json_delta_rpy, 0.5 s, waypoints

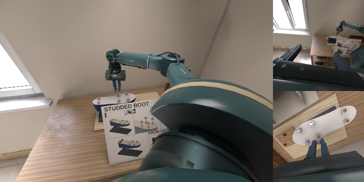R 507 -453 215, 0 1 -100, 83 56 1, 15. L 266 311 600, 64 -62 -45, -74 -66 -13, 110. Base. Head -54 38. Camera 80 -70 632, 46 -64 -62, -81 -59 0

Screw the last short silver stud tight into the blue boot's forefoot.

{"right": {"position": {"x": 0.1, "y": 1.8, "z": -30.5}, "rotation": {"roll": 0.0, "pitch": 0.0, "yaw": -0.1}, "grip": 0.00}, "base": {"forward": 0.1, "left": 0.1, "turn_left": 0.0}}
